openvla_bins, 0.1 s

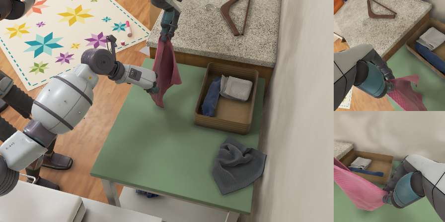R -65 -93 1207, 16 24 96, 94 25 -22, 0, tips 23 44 154, 32 64 155, 6 59 153. L -3 -286 1252, -16 83 53, -45 42 -79, 0, tips 20 -48 152, 30 -69 155, 6 -67 153. Camera 1079, -1 -65 -76

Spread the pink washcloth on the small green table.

130 124 126 123 126 129 0 128 128 128 128 128 128 128 128 128 129 126 132 126 126 128 0 128 128 128 129 129 128 128 128 128
